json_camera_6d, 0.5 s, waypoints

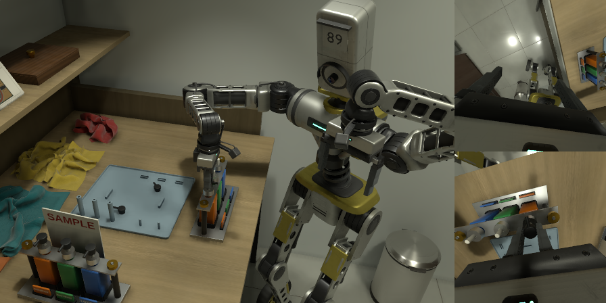R -59 94 1290, -3 83 55, -19 54 -82, 25. L 258 54 902, -4 83 55, -67 -43 61, 110. Base. Camera 977, 4 -83 -55
{"right": {"position": [-0.059, 0.094, 1.290], "rotation": [0.981, 0.133, -0.142, -0.191, 0.537, -0.822], "gripper": 0.025}, "left": {"position": [0.258, 0.054, 0.902], "rotation": [-0.742, 0.347, -0.574, -0.669, -0.430, 0.606], "gripper": 0.110}, "base": [0.000, 0.000, 0.000]}

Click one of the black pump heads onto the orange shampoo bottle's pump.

{"right": {"position": [-0.059, 0.094, 1.290], "rotation": [0.981, 0.133, -0.141, -0.191, 0.537, -0.822], "gripper": 0.036}, "left": {"position": [0.258, 0.054, 0.902], "rotation": [-0.742, 0.346, -0.574, -0.669, -0.430, 0.606], "gripper": 0.110}, "base": [0.000, 0.000, 0.000]}
